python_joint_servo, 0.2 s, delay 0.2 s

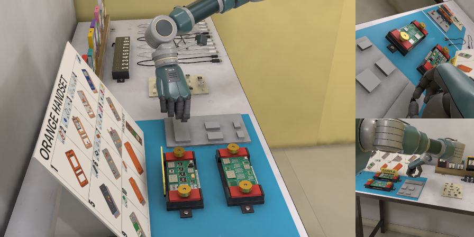R joints 66 41 -83 69 116 -68 -86, 555 -143 44, 0 2 -100, -20 98 2, 0, tips 18 35 106, 19 56 108, 6 44 67, -10 42 59, -22 41 54. Torso joints 708. Base. Camera 631 740 616, -7 -84 -54, -100 9 -2
arm.servo_j([1.155, 0.722, -1.442, 1.209, 2.017, -1.189, -1.498])
arm.gripper.move(0.000)
arm.move_thumb(0.018, 0.035, 0.106)
arm.move_index(0.019, 0.056, 0.108)
arm.move_middle(0.006, 0.044, 0.067)
arm.move_ring(-0.010, 0.042, 0.059)
arm.move_little(-0.022, 0.041, 0.054)
torso.move(0.708)
base.move(0.000, 0.000, 0.000)

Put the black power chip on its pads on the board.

arm.servo_j([1.232, 0.813, -1.588, 1.577, 1.723, -0.731, -0.657])
arm.move_thumb(0.018, 0.037, 0.105)
arm.move_index(0.020, 0.053, 0.106)
arm.move_middle(0.006, 0.044, 0.069)
arm.move_ring(-0.010, 0.041, 0.061)
arm.move_little(-0.021, 0.039, 0.055)
